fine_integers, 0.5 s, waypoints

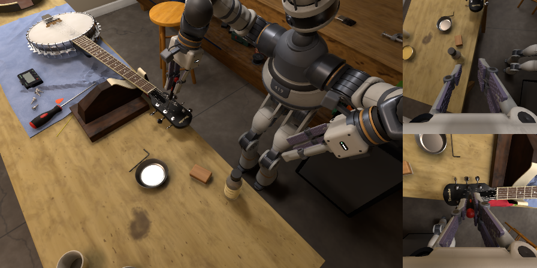R 502 -121 169, 30 -15 -94, 11 -98 19, 13. L 443 265 222, 25 -50 -83, -96 -21 -17, 35. Camera 780 350 670, -37 -45 -81, -77 63 0
50183,-12083,16873,29304,2087,4421,1276,44348,26526,22220,21427,-18107,7880,3472

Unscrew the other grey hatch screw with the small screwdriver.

49625,-12068,16887,29314,2084,4418,0,44338,26526,22233,21428,-18108,7884,3472
